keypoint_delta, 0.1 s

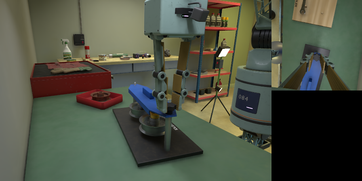R 88 156 443, 0 100 0, -92 0 -39, 31. Camera 314, 0 28 96, 100 0 0

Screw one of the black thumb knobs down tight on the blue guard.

R500500500473499483527500518
